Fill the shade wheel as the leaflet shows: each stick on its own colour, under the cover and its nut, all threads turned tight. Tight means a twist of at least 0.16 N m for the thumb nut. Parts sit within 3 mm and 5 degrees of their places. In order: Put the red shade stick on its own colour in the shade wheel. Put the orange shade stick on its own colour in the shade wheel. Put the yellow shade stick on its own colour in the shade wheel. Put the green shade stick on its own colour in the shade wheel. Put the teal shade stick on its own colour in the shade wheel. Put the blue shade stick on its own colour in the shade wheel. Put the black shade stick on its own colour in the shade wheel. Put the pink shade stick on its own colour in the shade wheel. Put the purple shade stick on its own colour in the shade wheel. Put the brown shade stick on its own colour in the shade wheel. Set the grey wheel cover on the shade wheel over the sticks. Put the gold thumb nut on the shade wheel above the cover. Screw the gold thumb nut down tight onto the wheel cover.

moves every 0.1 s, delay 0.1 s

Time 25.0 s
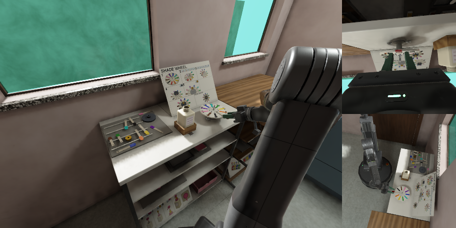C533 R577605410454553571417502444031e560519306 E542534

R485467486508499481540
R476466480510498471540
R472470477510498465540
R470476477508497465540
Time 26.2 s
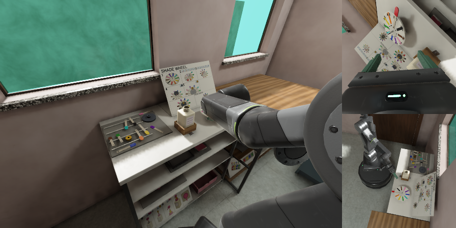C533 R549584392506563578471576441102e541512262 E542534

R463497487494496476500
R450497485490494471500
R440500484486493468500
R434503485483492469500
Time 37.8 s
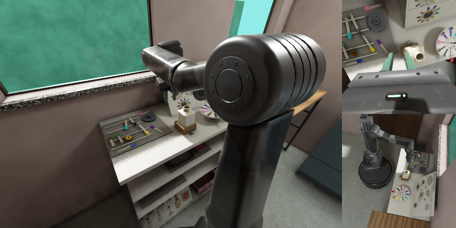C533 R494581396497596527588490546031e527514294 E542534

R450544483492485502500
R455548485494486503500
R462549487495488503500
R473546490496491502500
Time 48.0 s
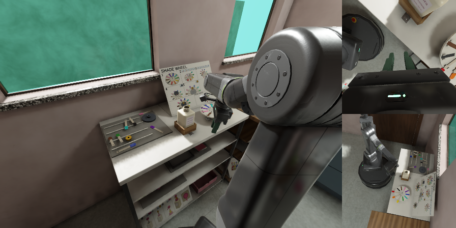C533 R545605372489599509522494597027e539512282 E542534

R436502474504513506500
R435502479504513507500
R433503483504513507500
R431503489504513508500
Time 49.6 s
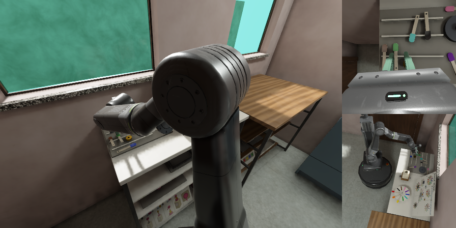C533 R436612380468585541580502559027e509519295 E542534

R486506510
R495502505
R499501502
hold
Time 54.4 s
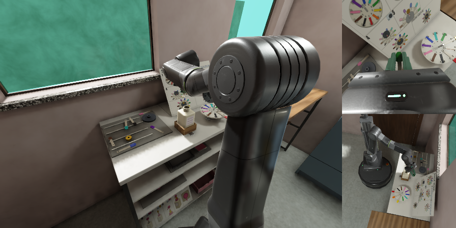C533 R526577427507578562598506481017e532516303 E542534

R569514530503517500500
R567519529503517499500
R565525528503517499500
R561531526503516499500
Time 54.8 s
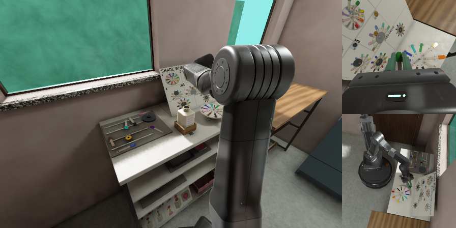C533 R556584440523576561590507457017e536521317 E542534

R556536523503514499500
R544536517503511499500
R531533512502508499500
R517525507501505499500
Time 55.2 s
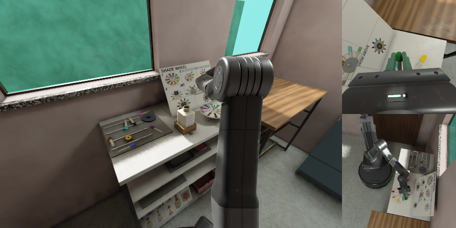C533 R577599449535574558580508441017e541529331 E542534

R507517503
R502508499
hold
hold
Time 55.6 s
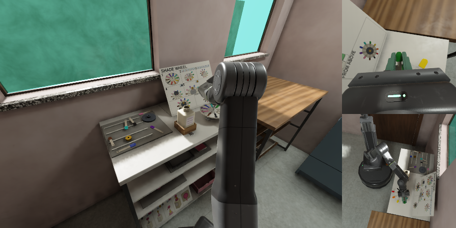C533 R580605451537573557579508439017e542531333 E542534

hold
hold
hold
R499499498
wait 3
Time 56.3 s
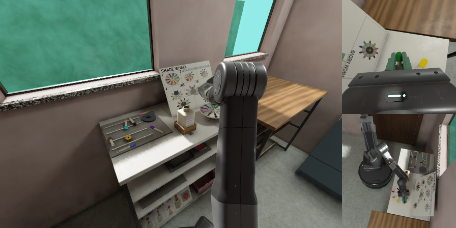C533 R580605451537573557579508439017e542531333 E542534

R502501497
R505504495
R505504495
R503503496
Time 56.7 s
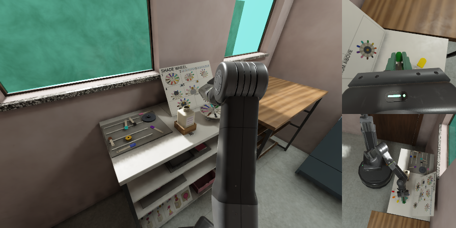C533 R582607449537573557579508439017e543530333 E542534

R501504498
R501504499
R501504499
R500503499501501501514
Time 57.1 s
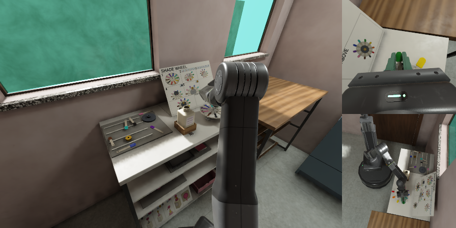C533 R582609449537573557579508439017e543531333 E542534

R500502499
R500500499500500500500
hold
hold
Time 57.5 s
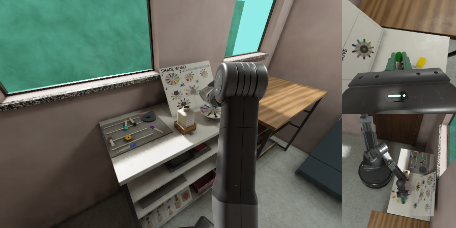C533 R582610449537573557578509438031e543531333 E542534

hold
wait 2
R499492499
R497484498500498500500
R486476495500492500500
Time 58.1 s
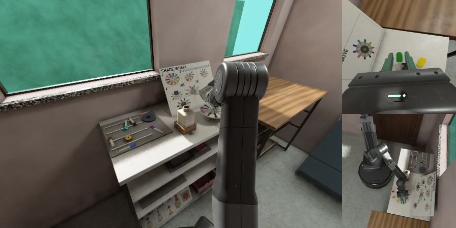C533 R581607449536573558579509439031e543530332 E542534

R472471492499485500540
R457472489498478500540
R447476486498472500540
R440480484498469499540
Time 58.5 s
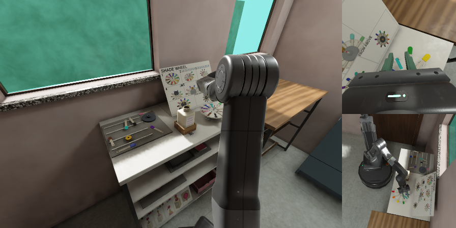C533 R564596445517574564594507466031e539523321 E542534

R436482482498468499540
R431486480498466499540
R428488479498465499532
R427491478497466499500
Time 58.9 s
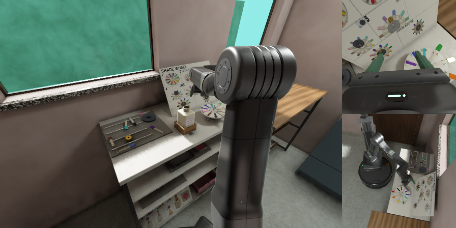C533 R535589437487576564599504515101e536519311 E542534

R426493477497466499500
R426496476498466499500
R427498476499466499500
R428501475499465499500
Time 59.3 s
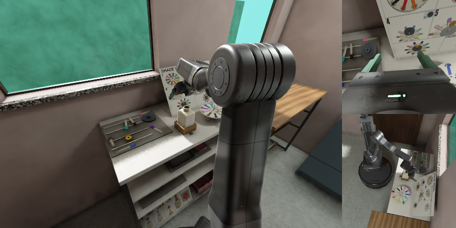C533 R503588427460578548579503561101e531518309 E542534

R428503475498465498500
R429507475499465498500
R430510474499465498500
R432515474499465498500
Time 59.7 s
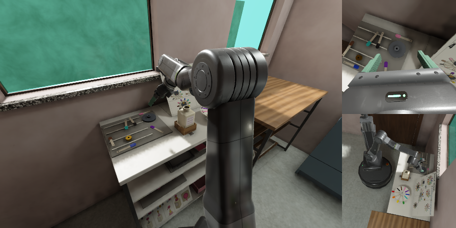C533 R472590416445581522538501592101e523521314 E542534

R434520475500465498500
R438526476500466498500
R443529478500468499500
R455530482501474499500
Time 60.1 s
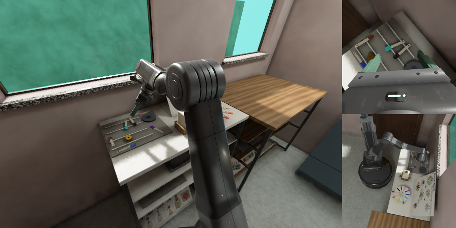C533 R445601406444582493488501599101e510530325 E542534

R468529487501481499500
R482522492500488500500
R492515496500494500500
R498507499
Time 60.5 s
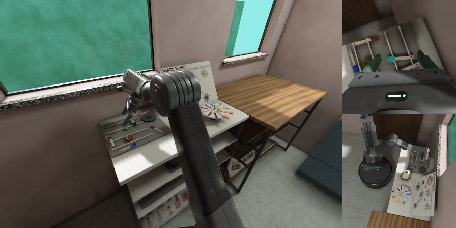C533 R436611402447583482468500595101e503536330 E542534

hold
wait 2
R501499499
hold
R501502500
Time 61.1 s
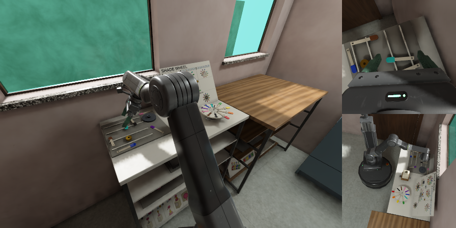C533 R435611402447583482468500595101e503536330 E542534

R501506500
R501511500
R501512499
R501510499
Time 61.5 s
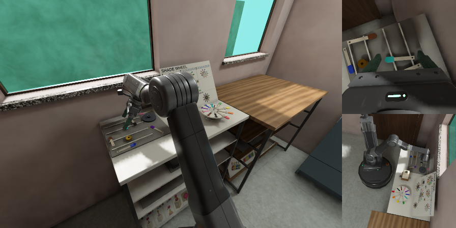C533 R436616402447583482468500595101e502537331 E542534

R501505500
R500502500
hold
hold
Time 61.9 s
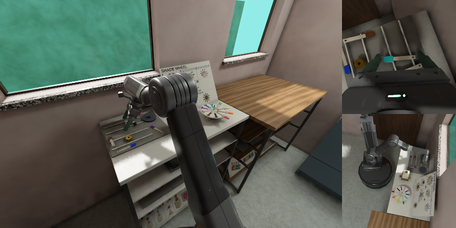C533 R436617402447583482468500595101e502538331 E542534

R501499499500500500460
R501499499500500500460
R501499499500500500460
hold
R500499500500500500490
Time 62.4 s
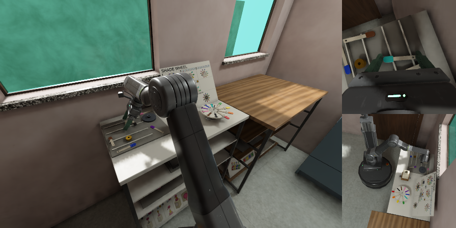C533 R436617402447583482468500595091e502538331 E542534

R500499500500500501490
R501500499500500501490
R501499499500500500500
hold
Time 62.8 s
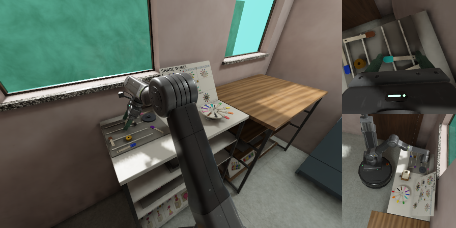C533 R436617402447583482468500595090e502538331 E542534

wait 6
R501500500
hold
hold
hold
R501493500
R503484501500502500500
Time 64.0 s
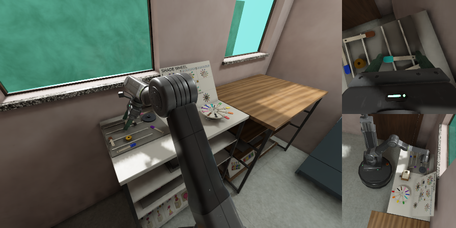C533 R436617402447583482468500595090e502538331 E542534

R511474504500510500500
R522468509500519500500
R535467515501530500500
R545471520501537500500
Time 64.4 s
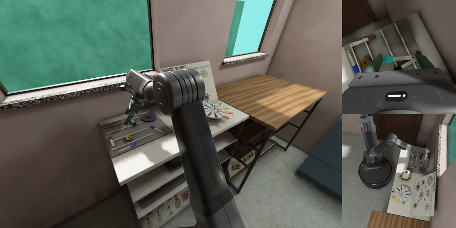C533 R442606406444583493488500599090e510530324 E542534

R553476522500540500500
R558481524500541499500
R562485525501542499500
R566487525501542499500
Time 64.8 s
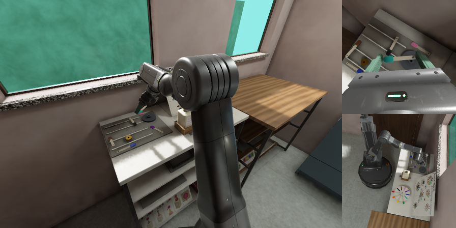C533 R466596416451583526547500588090e521521313 E542534

R570489525501542499500
R572491525500541499500
R572493524500541499500
R571494524501541499500
